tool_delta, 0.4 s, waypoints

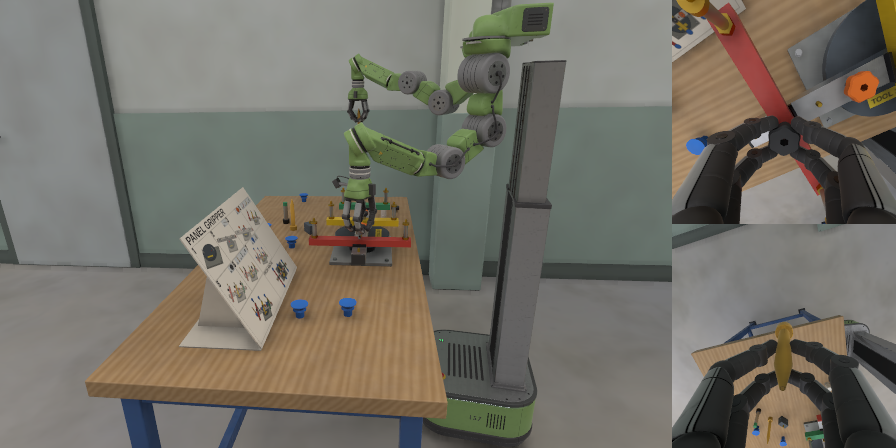R 103 203 2102, 0 100 0, 95 0 -32, 11, tips 19 -13 147, 18 14 147, -18 7 144, -18 -6 144. L 61 418 1160, 0 100 0, 59 0 81, 13, tips 18 15 145, 18 -14 146, -18 -14 145, -18 14 146. Base. Camera 572, -1 33 94, 100 2 0

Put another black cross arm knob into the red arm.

R501500500500500500489t500510496i501486494m500494497r500506497 L501501511499501500487t499481491i502529485m502527486r503471485 B500500500
